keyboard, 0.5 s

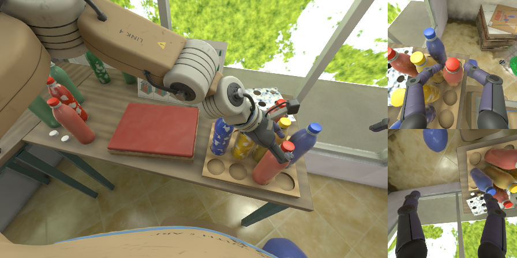R 446 263 171, 7 99 13, -90 0 44, 126, tips 0 -74 146, 0 74 147. L 228 350 215, 76 64 -1, -1 0 -100, 44, tips 0 31 146, 0 -30 146. Base. Head 9 53. Camera 1390, 0 80 60, 100 0 0

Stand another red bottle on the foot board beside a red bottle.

L> a85 r20 w30 k3 q11 j5 z2
